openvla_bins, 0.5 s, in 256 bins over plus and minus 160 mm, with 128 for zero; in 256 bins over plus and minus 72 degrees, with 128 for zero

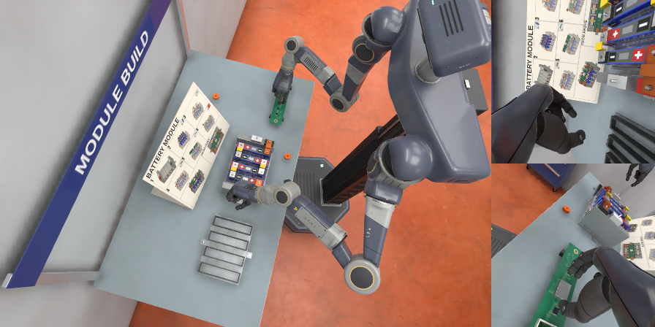R 172 -312 1377, -5 34 94, -27 90 -34, 45, tips 15 17 124, 24 77 125, 6 77 125, -10 40 66, -21 39 59. L -40 143 1075, -48 64 60, 68 70 -21, 13, tips 16 -27 125, 15 -66 125, 6 -43 74, -10 -40 66, -21 -39 60. Base. Camera 1244, 5 -33 -94

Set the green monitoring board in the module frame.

126 134 147 128 128 128 121 128 128 128 128 128 128 128 128 128 128 128 128 128 128 128 128 128 128 128 128 128 35 128 128 128 128 128 128 128 128 128 128 128 128 128 128 128 128 128 128
